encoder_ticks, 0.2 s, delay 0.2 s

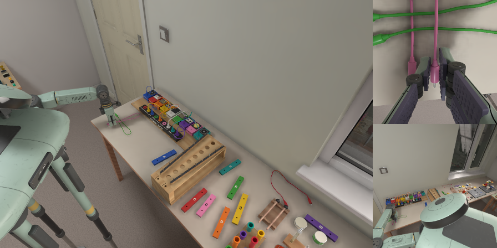R joints -45 97 93 110 84 84 -12, 688 -85 37, 0 0 -100, -80 -60 0, 11. Torso joints 574. Base. Camera -392 -653 1108, 71 5 -70, 7 -100 -1
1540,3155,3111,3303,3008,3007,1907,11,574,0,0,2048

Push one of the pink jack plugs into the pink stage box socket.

1489,3207,2980,3284,2924,3033,1980,6,574,0,0,2048
